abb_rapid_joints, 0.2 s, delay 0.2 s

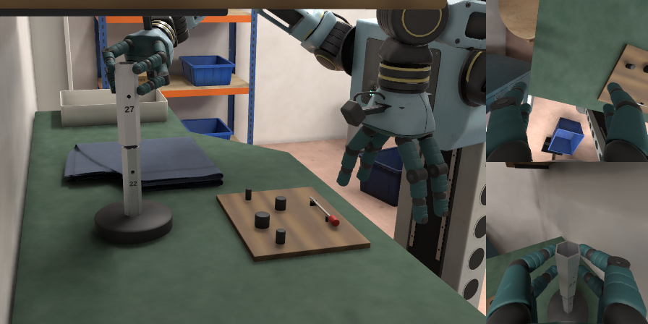R joints 131 28 -139 84 -138 -12 -5, 682 -48 259, 66 69 -29, 72 -70 -1, 26, tips 18 -20 131, 19 22 131, -19 22 131, -19 -20 131. L joints 125 59 -113 91 -72 98 -60, 487 334 165, 0 0 -100, 0 -100 0, 112, tips 19 66 131, 19 -66 131, -19 -66 131, -19 66 131. Torso joints 563. Camera 1014 790 436, -52 -79 -33, -84 54 3
T_ROB_R: MoveAbsJ [130.9,27.6,-138.9,83.6,-137.7,-11.9,-5.2], vmax, fine, tool0;
T_ROB_R: g_MoveTo 26.2;
T_ROB_R: Set_thumb [18.5,-20.1,131.1];
T_ROB_R: Set_index [18.6,22.3,131.1];
T_ROB_R: Set_middle [-18.6,22.1,131.2];
T_ROB_R: Set_ring [-18.6,-20.5,131.0];
T_ROB_L: MoveAbsJ [125.4,59.2,-112.6,91.0,-72.4,98.0,-60.5], vmax, fine, tool0;
T_ROB_L: g_MoveTo 111.7;
T_ROB_L: Set_thumb [18.6,66.1,131.0];
T_ROB_L: Set_index [18.6,-66.1,131.0];
T_ROB_L: Set_middle [-18.6,-66.1,131.0];
T_ROB_L: Set_ring [-18.6,66.1,131.0];
Set_torso [562.6];

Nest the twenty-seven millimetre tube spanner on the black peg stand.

T_ROB_R: MoveAbsJ [129.7,28.8,-138.0,84.6,-138.1,-11.0,-7.1], vmax, fine, tool0;
T_ROB_R: g_MoveTo 11.3;
T_ROB_R: Set_thumb [18.5,-10.5,128.3];
T_ROB_R: Set_index [18.6,8.3,127.0];
T_ROB_R: Set_middle [-18.6,8.3,127.1];
T_ROB_R: Set_ring [-18.6,-8.0,127.2];
